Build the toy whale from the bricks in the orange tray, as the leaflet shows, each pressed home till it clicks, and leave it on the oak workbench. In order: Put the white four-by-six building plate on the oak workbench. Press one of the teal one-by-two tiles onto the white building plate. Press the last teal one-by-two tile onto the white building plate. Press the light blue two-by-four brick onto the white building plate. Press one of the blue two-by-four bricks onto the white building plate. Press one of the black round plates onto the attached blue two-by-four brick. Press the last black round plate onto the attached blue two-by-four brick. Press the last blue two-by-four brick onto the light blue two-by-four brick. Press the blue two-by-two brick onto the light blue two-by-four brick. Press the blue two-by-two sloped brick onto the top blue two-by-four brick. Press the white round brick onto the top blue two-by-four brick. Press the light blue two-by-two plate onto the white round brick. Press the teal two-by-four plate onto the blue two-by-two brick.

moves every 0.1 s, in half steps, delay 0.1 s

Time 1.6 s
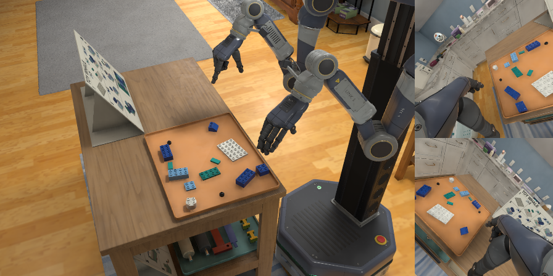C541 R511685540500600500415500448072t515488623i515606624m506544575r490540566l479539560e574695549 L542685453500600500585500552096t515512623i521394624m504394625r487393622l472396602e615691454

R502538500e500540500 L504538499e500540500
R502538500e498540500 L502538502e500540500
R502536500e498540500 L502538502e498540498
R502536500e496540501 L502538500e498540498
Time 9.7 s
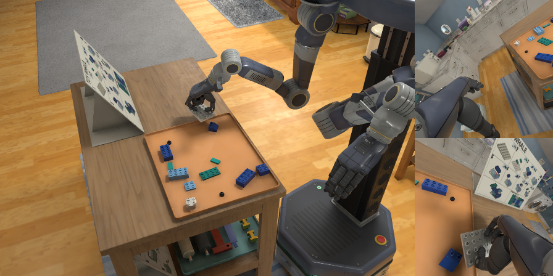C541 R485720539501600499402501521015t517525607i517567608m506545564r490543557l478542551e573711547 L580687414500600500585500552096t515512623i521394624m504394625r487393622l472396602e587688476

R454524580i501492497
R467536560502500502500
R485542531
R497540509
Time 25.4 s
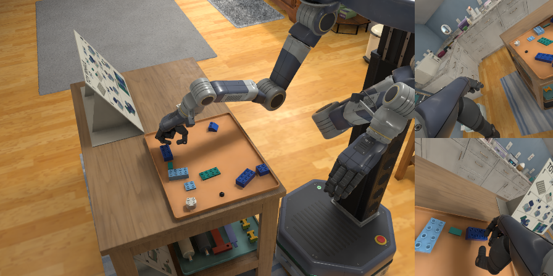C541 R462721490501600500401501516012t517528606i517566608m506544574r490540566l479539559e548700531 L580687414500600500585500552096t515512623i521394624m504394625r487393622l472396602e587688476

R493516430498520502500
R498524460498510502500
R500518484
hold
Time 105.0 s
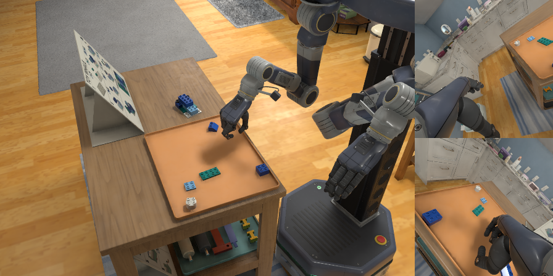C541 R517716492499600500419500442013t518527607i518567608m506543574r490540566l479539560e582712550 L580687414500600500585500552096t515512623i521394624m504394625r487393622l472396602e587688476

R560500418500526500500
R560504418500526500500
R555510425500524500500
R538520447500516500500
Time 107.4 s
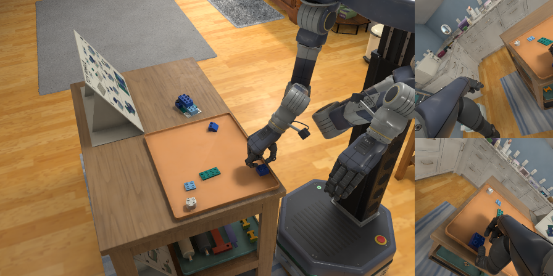C541 R534726468500600500407500464013t518527607i518567608m506543574r490540566l479539560e576712545 L580687414500600500585500552096t515512623i521394624m504394625r487393622l472396602e587688476

hold
hold
hold
Rt500505500i501495500
hold
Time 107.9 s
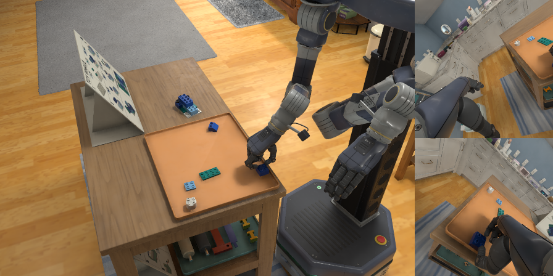C541 R534727468500600500407500464012t518528607i518566608m506543574r490540566l479539560e577712545 L580687414500600500585500552096t515512623i521394624m504394625r487393622l472396602e587688476

Ri500495500
Rt500501499i500498499
Rt500504497i500496497m500500498r500500498l500500498
Rt500506496i501494496m500500497r500500497
Ri501494497m500500497r500500497l501500497
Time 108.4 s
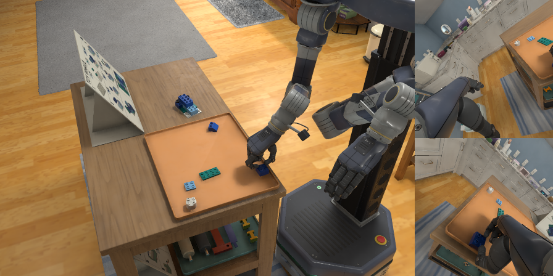C541 R534727468500600500407500464010t518529607i518564608m506543574r490540566l479539559e577712545 L580687414500600500585500552096t515512623i521394624m504394625r487393622l472396602e587688476

Rt500507497m500500497r500500497
R502496500m500500497r500500497l501501498
R502494500t501507497m500500497r500500497l501500498
R502486502m500500497r500500497l500500498
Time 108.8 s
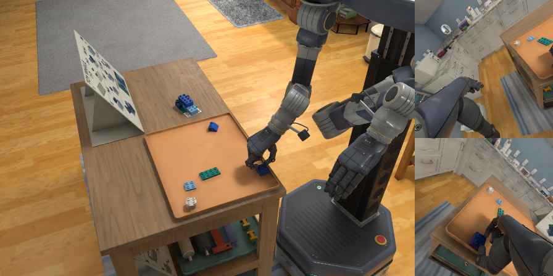C541 R534727468500600500407500464010t517529607i518564608m506544569r490540562l479540556e577712545 L580687414500600500585500552096t515512623i521394624m504394625r487393622l472396602e587688476

R502480502
R502472500m500500497r500501497l500500498
R502468500
R500474502m500500497l500501498
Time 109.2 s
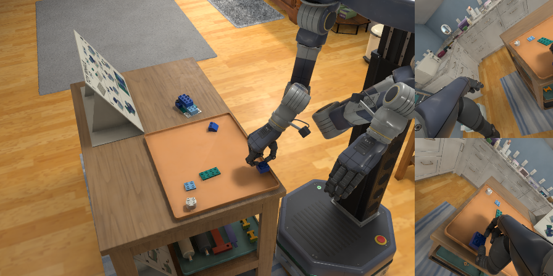C541 R534724468500600500407500464010t518529607i518564608m506544567r490540559l479540554e575712544 L580687414500600500585500552096t515512623i521394624m504394625r487393622l472396602e587688476

R500488502
Rm500501499r499501499
R502498500
Rt500507497m500501499r500501499l500501499
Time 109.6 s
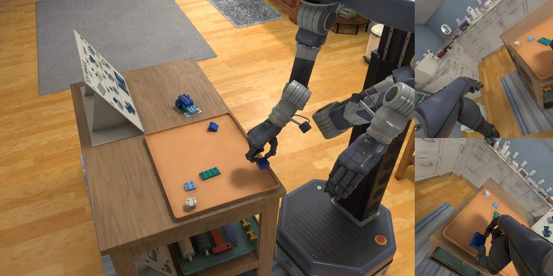C541 R534719468500600500407500464010t518529607i518564608m506544563r490541557l478541552e573711542 L580687414500600500585500552096t515512623i521394624m504394625r487393622l472396602e587688476

R495490509500498500500
R485476523
R471472545500496500500
R454480568500494500500
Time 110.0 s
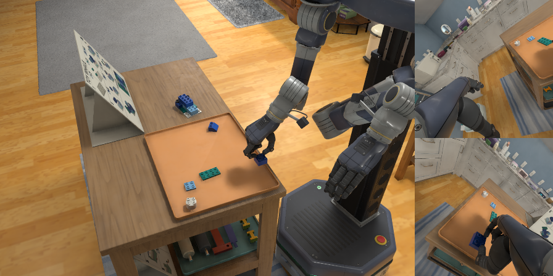C541 R532716471500600500407500463011t517529607i518564608m506545562r490542556l478542551e573711542 L580687414500600500585500552096t515512623i521394624m504394625r487393622l472396602e587688476

R444490584500494500500
R443496588500494500500
R442498586500494500500
R442498586500494500500
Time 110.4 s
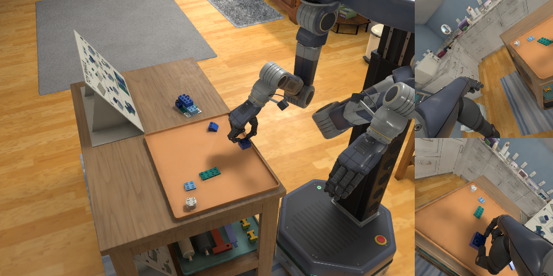C541 R519714489501600500409501459011t517529607i518564608m506545562r490542556l478542551e579712548 L580687414500600500585500552096t515512623i521394624m504394625r487393622l472396602e587688476

R441498586500494502500
R441500586500494502500
R442500586500494500500
R442498586500494500500
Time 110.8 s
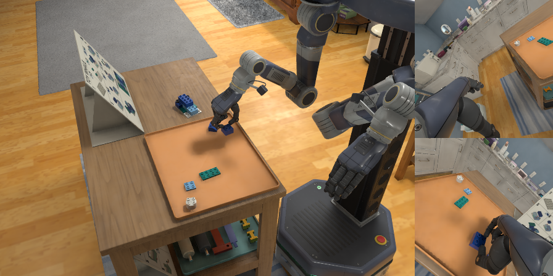C541 R506714508501600500411500454011t517529607i518564608m506545562r490542556l478542551e581712549 L580687414500600500585500552096t515512623i521394624m504394625r487393622l472396602e587688476

R441498586500494500500
R441498586500494500500e455494509
R442498586500494502500
R442500586500494502500
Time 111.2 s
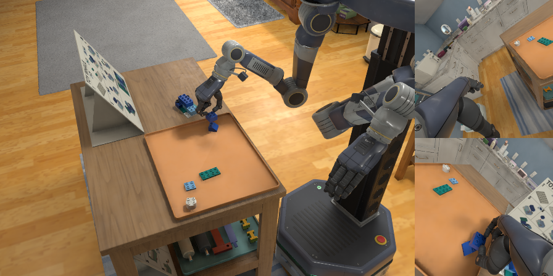C541 R493714527501600499413500450011t517529607i518564608m506545562r490542556l478542551e573711549 L580687414500600500585500552096t515512623i521394624m504394625r487393622l472396602e587688476

R444502584500494500500
R446506579500496500500
R457514561500496500500
R477522536
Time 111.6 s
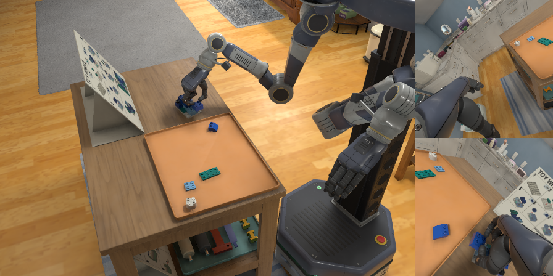C541 R480716545501600499415500447011t517529607i518564608m506545562r490542556l478542551e563709552 L580687414500600500585500552096t515512623i521394624m504394625r487393622l472396602e587688476

R492520515
R501510504
hold
hold
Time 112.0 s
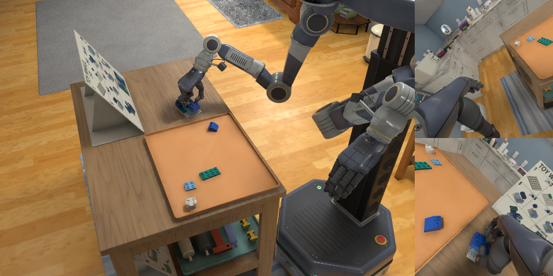C541 R478719548501600499416500446011t517529607i518564608m506545562r490542556l478542551e561708553 L580687414500600500585500552096t515512623i521394624m504394625r487393622l472396602e587688476

hold
hold
R504498497
hold
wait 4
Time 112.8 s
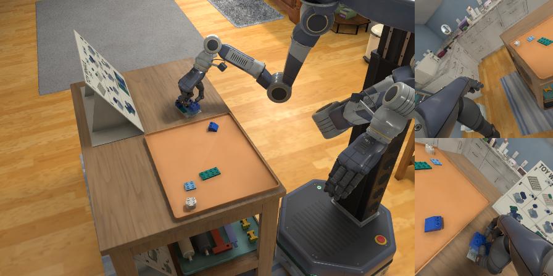C541 R478719548501600499416500446011t517529607i518564608m506545562r490542556l478542551e561708553 L580687414500600500585500552096t515512623i521394624m504394625r487393622l472396602e587688476

R502496500
hold
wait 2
R502502500500502500500
R502504500498504500500
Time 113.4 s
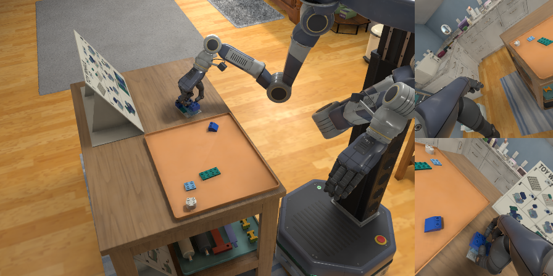C541 R478719548501600499416500446011t517529607i518564608m506545562r490542556l478542551e561708553 L580687414500600500585500552096t515512623i521394624m504394625r487393622l472396602e587688476

R502504500
R502502500
R502502500
R502502500
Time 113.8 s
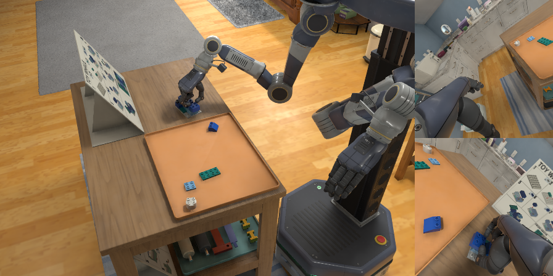C541 R478720548501600498415500448011t517529607i518564608m506545562r490542556l478542551e562709553 L580687414500600500585500552096t515512623i521394624m504394625r487393622l472396602e587688476

hold
hold
hold
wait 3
R502504500
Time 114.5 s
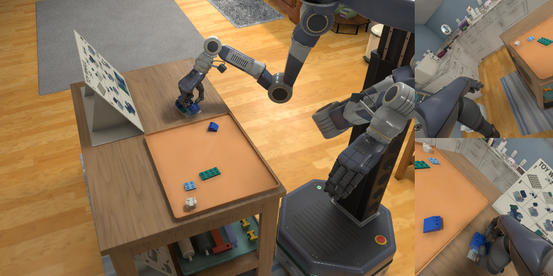C541 R478721548501600498415500447011t517529607i518564608m506545562r490542556l478542551e562709553 L580687414500600500585500552096t515512623i521394624m504394625r487393622l472396602e587688476

R502510502498500502500
R502514502497500505500
R502516502497500505500
hold
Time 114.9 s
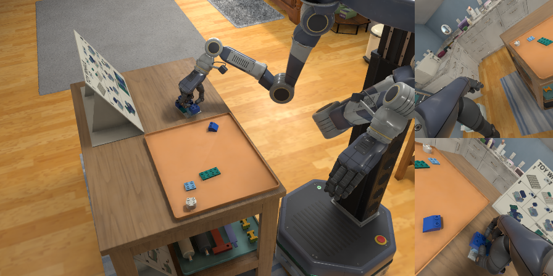C541 R478722548498600496415497447011t517529606i518565607m506545562r490542556l478542551e564709553 L580687414500600500585500552096t515512623i521394624m504394625r487393622l472396602e587688476

hold
R500504502501500496500
R500498502503500493500
hold
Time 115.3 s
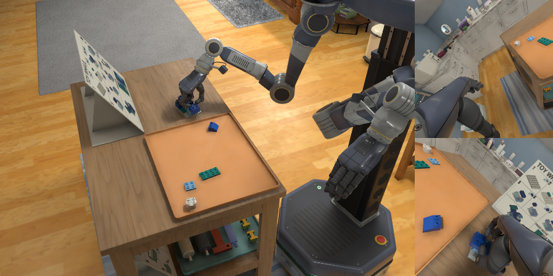C541 R478722548499600497415498447011t517529606i518565607m506545562r490542556l478542551e564709553 L580687414500600500585500552096t515512623i521394624m504394625r487393622l472396602e587688476

R502498500502502498500
R504498499
hold
hold
Rt501504498i501496499
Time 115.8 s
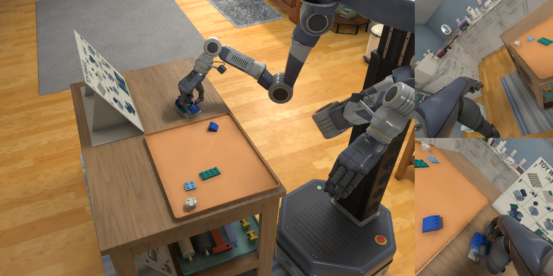C541 R478722548501600498415500448011t518529607i518564607m506545562r490542556l478542551e563709553 L580687414500600500585500552096t515512623i521394624m504394625r487393622l472396602e587688476

Rt500501500i500499500
Rt500499500i500501500
Rt499497501i499503500
Rt500497500
Ri500502500m500499503r500499502l500499501
Rm500498507r500497503l501497503
Rm500498507r500499506l501498505
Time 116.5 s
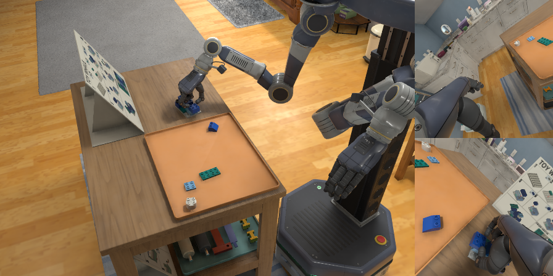C541 R478722548501600498415500448015t517526607i517567608m506544563r490542556l478541551e563709553 L580687414500600500585500552096t515512623i521394624m504394625r487393622l472396602e587688476

Rm500500506r500500504l500499503
Rm500501505r500499503l500500502
Rm500501504r500500502l500500502
R502494500t500501500i500499500r500500502
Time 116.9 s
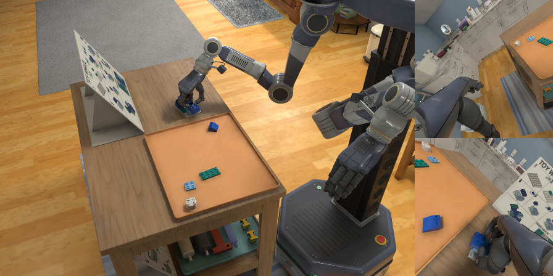C541 R478722548501600498415500448015t517526607i517568607m506543572r490540562l478539556e563709553 L580687414500600500585500552096t515512623i521394624m504394625r487393622l472396602e587688476

R502484500r500500502
R505474495500494500500r500500502l501500502
R512472484500484500500
R520478475500474500500r500500502l500500502
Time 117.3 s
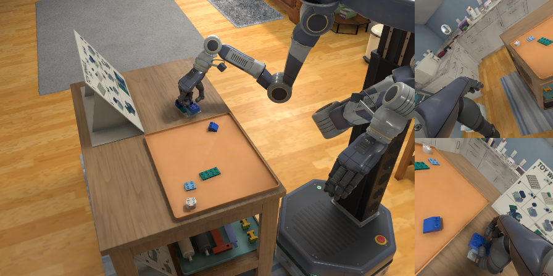C541 R478719548501600498415500447014t517527607i517567607m506544574r491540564l479539558e561708553 L580687414500600500585500552096t515512623i521394624m504394625r487393622l472396602e587688476

R525486468500468502500l500500501
R527492463500466502500
R528496461502468500500
R528498461502468500500
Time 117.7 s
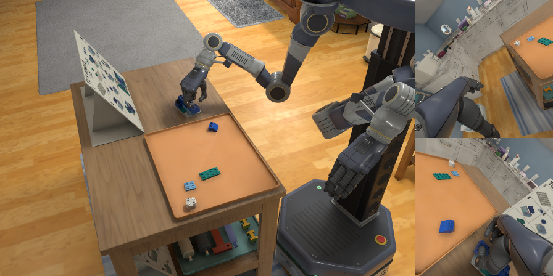C541 R483716541501600499429499429013t517527607i517567607m506544574r491540566l479539559e560708553 L580687414500600500585500552096t515512623i521394624m504394625r487393622l472396602e587688476

R529498463500466500500
R529500463500466500500
R527500463500468500500
R527504463500468500500
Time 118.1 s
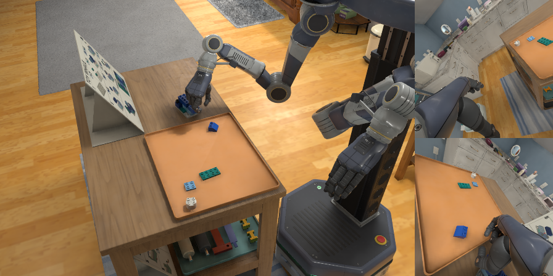C541 R488716533501600500449500414013t517527607i517567607m506544574r491540566l479539560e560708553 L580687414500600500585500552096t515512623i521394624m504394625r487393622l472396602e587688476

R529506463500466502500
R525512468500470502500
R517522477500482500500
R510522486500492498500
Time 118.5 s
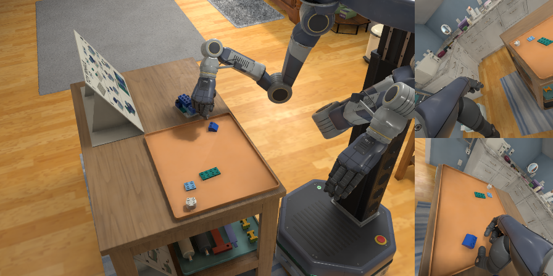C541 R494717525500600500472500404013t517527607i517567607m506544574r491540566l479539560e561708552 L580687414500600500585500552096t515512623i521394624m504394625r487393622l472396602e587688476

R505510495498496500500
hold
hold
R502500500
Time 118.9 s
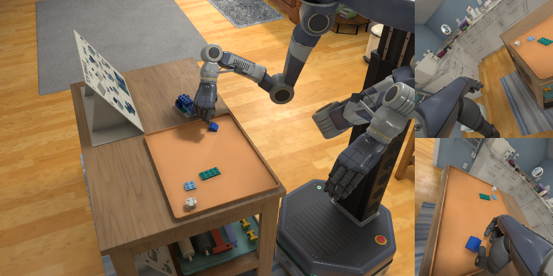C541 R495720524500600500476500403013t517527607i517567607m506544574r491540566l479539560e562709552 L580687414500600500585500552096t515512623i521394624m504394625r487393622l472396602e587688476

hold
hold
hold
hold
R502512500
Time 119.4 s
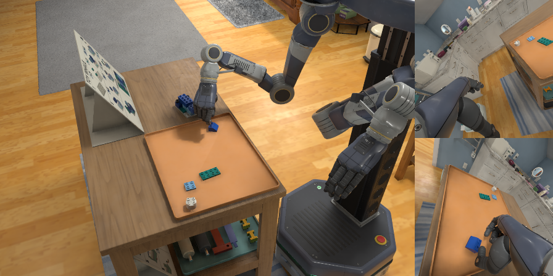C541 R495721524500600500476500403013t517527607i517567607m506544574r491540566l479539560e562709552 L580687414500600500585500552096t515512623i521394624m504394625r487393622l472396602e587688476

R502524500
R502524500
R500518502
R502512502
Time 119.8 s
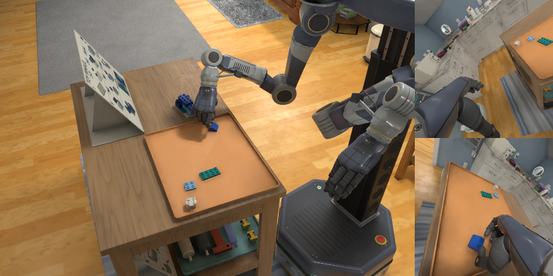C541 R495725524500600500476500403013t517527607i517567607m506544574r491540566l479539560e564709552 L580687414500600500585500552096t515512623i521394624m504394625r487393622l472396602e587688476

R502508500
hold
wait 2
Rt500505500i500495500
hold
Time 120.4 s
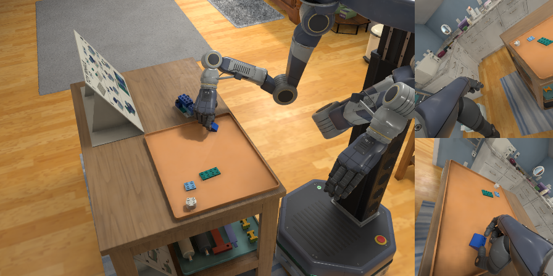C541 R495727524500600500476500403013t517527607i517567607m506544574r491540566l479539560e565710552 L580687414500600500585500552096t515512623i521394624m504394625r487393622l472396602e587688476

Ri500495500
Rt500500499i500499499
Rt501503498i501496498m500500498r500501498l500500499
Rt501506497i501494497m500500497r500500497l501500497
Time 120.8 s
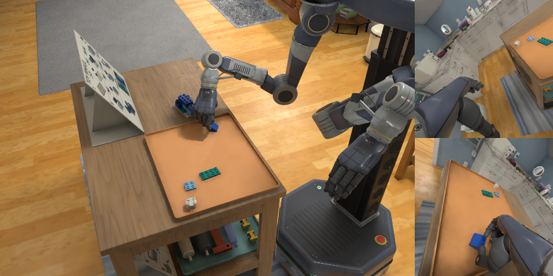C541 R495727524500600500476500403010t517529607i517564608m506544574r491540566l479539560e565710552 L580687414500600500585500552096t515512623i521394624m504394625r487393622l472396602e587688476

Rm500500497
Rt500507497i501493497m500500497r500500497l501500497
R502496500m500500497r500500497
R502494500m500500497l500500498
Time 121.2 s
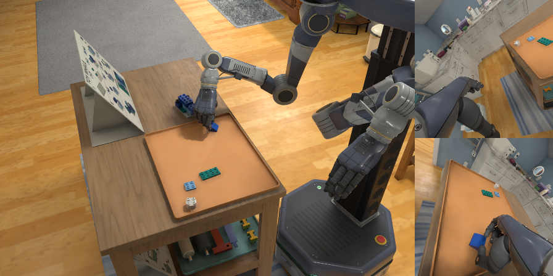C541 R495727524500600500476500403010t518529607i518564608m506544571r491540563l479539557e565710552 L580687414500600500585500552096t515512623i521394624m504394625r487393622l472396602e587688476

R502486500m500500497r499500497l500500498
R502478500
R502472500t501507497m500500497r500501497l500501498
R502468500
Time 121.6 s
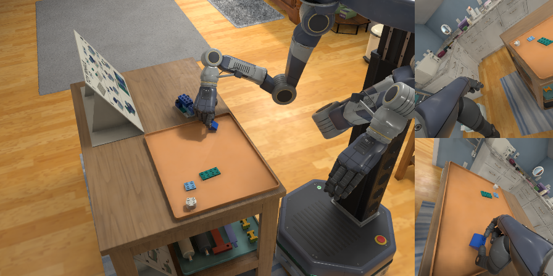C541 R495724524500600500476500403010t517529607i518564608m506544566r490540560l479539554e564709552 L580687414500600500585500552096t515512623i521394624m504394625r487393622l472396602e587688476

R502472500
Rm500501498r499501498l500501499
hold
hold
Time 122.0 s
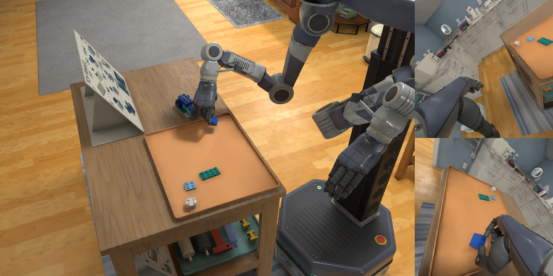C541 R495719524500600500476500403010t518529607i518564608m506544564r490541557l479540552e562708552 L580687414500600500585500552096t515512623i521394624m504394625r487393622l472396602e587688476

Rr500502499l500501499
R500496502502502500500
R496482511502510500500
R487468522500520500500
R478468538500528500500
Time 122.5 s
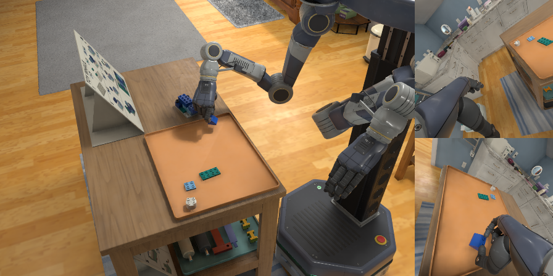C541 R494718525500600500473500404011t518529607i518564608m506545563r490543556l478542551e561708552 L580687414500600500585500552096t515512623i521394624m504394625r487393622l472396602e587688476

R469478549500532500500
R466484554500534500500
R466488554500536500500
R466490554500536500500
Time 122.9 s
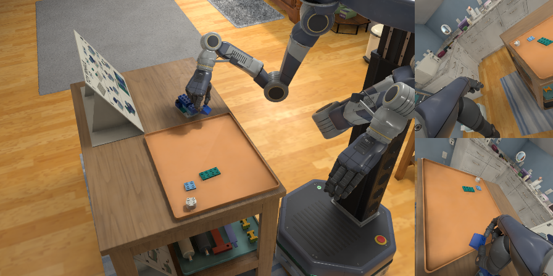C541 R487713534501600500451500413011t518529607i518564608m506545563r490543556l478542551e557707553 L580687414500600500585500552096t515512623i521394624m504394625r487393622l472396602e587688476

R464490554502534500500
R466490554502534502500
R466492556500534502500
R466498554500534500500
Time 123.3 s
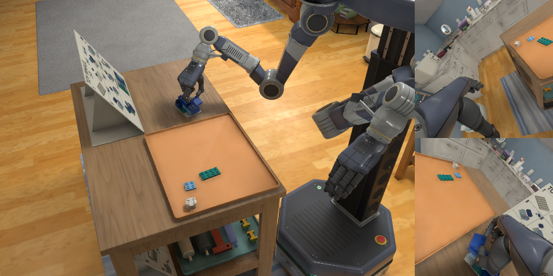C541 R479711546501600500430501429011t518529607i518564608m506545563r490543556l478542551e554705555 L580687414500600500585500552096t515512623i521394624m504394625r487393622l472396602e587688476

R468502552500532500500
R477512536502522502500
R489520518502510502500
R499514506
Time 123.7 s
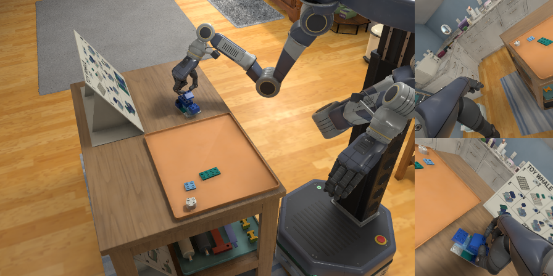C541 R472712557501600500416501446011t518529607i518564608m506545563r490543556l478542551e552704557 L580687414500600500585500552096t515512623i521394624m504394625r487393622l472396602e587688476

R502504502
hold
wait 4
R502500500
R500502500
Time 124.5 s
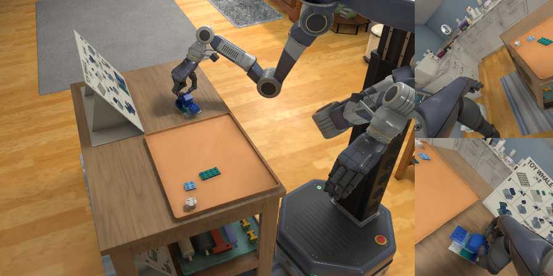C541 R472714558501600500415501447011t518529607i518564608m506545563r490543556l478542551e553705557 L580687414500600500585500552096t515512623i521394624m504394625r487393622l472396602e587688476

R500504500
R502502500
R504502499
R502502500
